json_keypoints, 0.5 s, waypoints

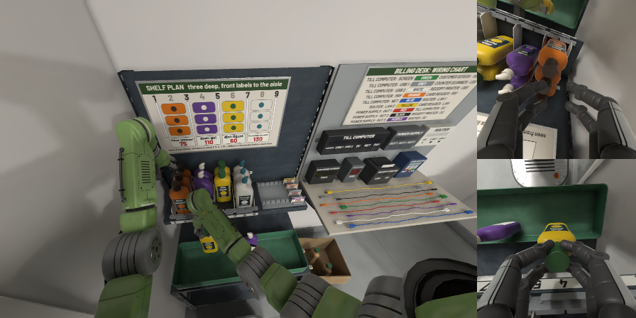R 490 107 917, -1 1 -100, 1 100 1, 6, tips 19 -10 145, 18 13 146, -18 13 145, -18 -11 146. L 612 243 1211, 30 2 -95, -28 96 -7, 29, tips 19 23 147, 18 -23 147, -18 -23 147, -18 23 147. Base. Camera 119 -7 1688, 75 -8 -65, -11 -99 0
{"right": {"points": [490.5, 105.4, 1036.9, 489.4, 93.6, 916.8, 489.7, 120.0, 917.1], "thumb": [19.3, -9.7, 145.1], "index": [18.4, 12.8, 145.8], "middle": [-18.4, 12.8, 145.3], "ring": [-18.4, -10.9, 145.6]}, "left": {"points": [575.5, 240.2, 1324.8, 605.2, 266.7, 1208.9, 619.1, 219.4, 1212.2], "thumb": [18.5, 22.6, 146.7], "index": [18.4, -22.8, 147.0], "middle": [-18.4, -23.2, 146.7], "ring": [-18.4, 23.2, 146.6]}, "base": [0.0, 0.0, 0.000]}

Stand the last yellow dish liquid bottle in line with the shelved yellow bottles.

{"right": {"points": [522.0, 74.9, 1174.2, 514.9, 67.4, 1054.2, 515.0, 87.4, 1054.6], "thumb": [18.3, 9.1, 135.2], "index": [18.4, -18.0, 128.0], "middle": [-18.4, -15.8, 128.6], "ring": [-18.4, 18.7, 127.8]}, "left": {"points": [576.1, 240.2, 1324.7, 605.7, 266.6, 1208.8, 619.6, 219.5, 1212.0], "thumb": [18.5, 22.5, 146.2], "index": [18.4, -22.7, 147.0], "middle": [-18.4, -23.5, 146.6], "ring": [-18.4, 23.1, 146.6]}, "base": [0.0, 0.2, 0.000]}
